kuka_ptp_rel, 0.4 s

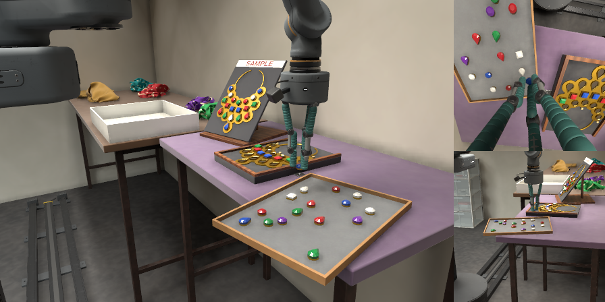R joints 33 -31 58 95 -8 32 -62, 586 -104 71, -1 0 -100, -78 63 1, 16. Torso joints 840. Camera 98 -652 325, 46 84 -30, 87 -49 -3

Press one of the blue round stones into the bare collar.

PTP_REL {A1 -10.55, A2 5.51, A3 7.02, A4 -18.86, A5 -4.17, A6 13.72, A7 4.34}
GRIP(9.6)
